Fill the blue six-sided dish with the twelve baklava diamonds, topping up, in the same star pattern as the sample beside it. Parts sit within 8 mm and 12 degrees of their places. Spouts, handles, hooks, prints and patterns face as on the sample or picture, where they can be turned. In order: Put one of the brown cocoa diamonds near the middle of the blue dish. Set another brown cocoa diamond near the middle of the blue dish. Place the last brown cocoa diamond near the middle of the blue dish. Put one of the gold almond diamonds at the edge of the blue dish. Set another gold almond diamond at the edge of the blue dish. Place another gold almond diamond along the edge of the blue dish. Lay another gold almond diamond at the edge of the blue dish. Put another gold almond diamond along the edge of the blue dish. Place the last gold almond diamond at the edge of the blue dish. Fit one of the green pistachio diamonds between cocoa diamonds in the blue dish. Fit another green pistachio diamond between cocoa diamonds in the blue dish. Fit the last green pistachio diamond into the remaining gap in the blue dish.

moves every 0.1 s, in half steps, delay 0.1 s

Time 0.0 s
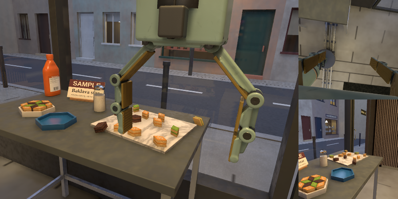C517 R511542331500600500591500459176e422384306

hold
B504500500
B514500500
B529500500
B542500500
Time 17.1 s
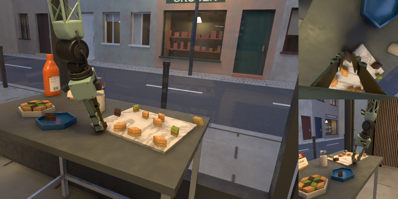C517 R447593466518593531489471595032e417399413

R489434505498504505500
R476426514494506512500
R451442528493500512500
R430466539489494510500
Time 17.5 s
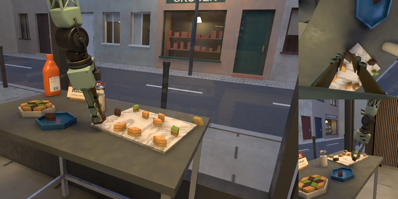C517 R444579468515595528493472596032e409390402

R415486550488490508500
R406492554486486509500
R398498556486486509500
R397502559486486509500
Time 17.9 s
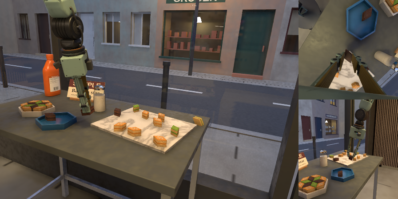C517 R426576477508598520487481597032e399391407

R396506557486486509500
R399508553486486509500
R408514549485488510500
R424520541484492508500
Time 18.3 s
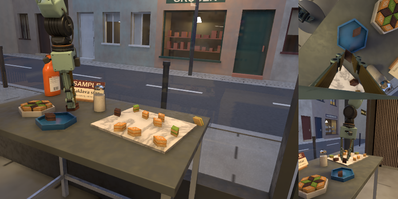C517 R406577488504599510478491597032e389395418

R451522528486496507500
R474522515491498504500
R491514504495500504500
hold
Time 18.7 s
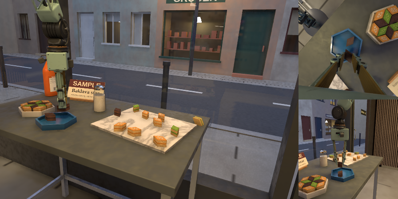C517 R397581494501600500476501597032e386401426

hold
hold
hold
R500510500
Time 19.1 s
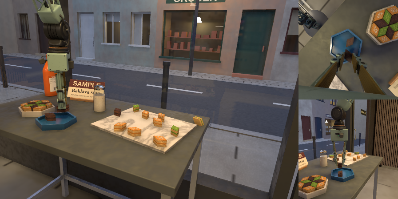C517 R397581494500600500476500597032e386401426

R500520500
R500536500
R500542500
R500536500
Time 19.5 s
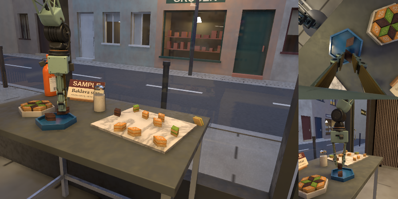C517 R397586494500600499476500597032e387404430

R500522500
R499512498
R500508500
R500504500
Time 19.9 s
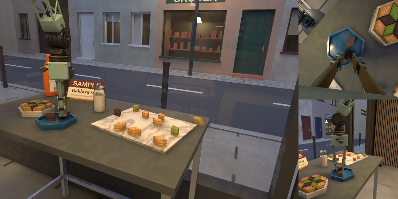C517 R397591493500600500476500597032e388406433

hold
hold
R500500500500500500506
hold
hold
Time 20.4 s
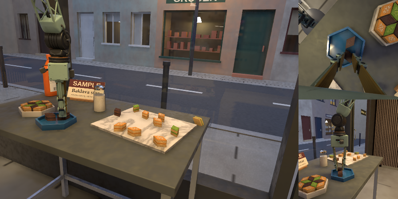C517 R397591493500600500476500597033e388406433

hold
hold
hold
R500480500
R505460502500502500500
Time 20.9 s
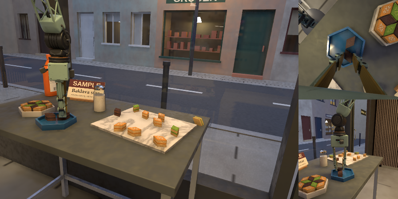C517 R397590494500600500476500597038e387405432

R529448510500512500500
R559452520500524500507
R583466529500530500500
R591478531500532500500
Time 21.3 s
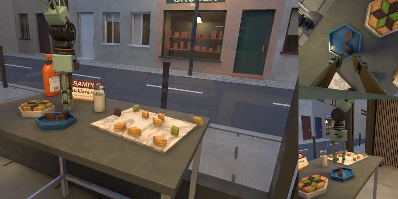C517 R407580497500600500490500600046e392402427

R594494534500532500500
R594498534499532498500
R594500532501532497500
R592502533501532497500
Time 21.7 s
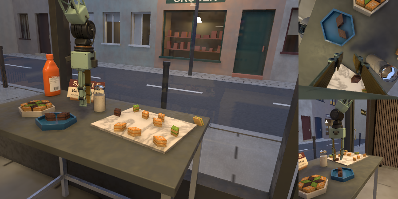C517 R426579504499600499514501599045e404407429

R595502532501532497500
R595504532501532497500
R594506532501532497500
R592510533503532496500
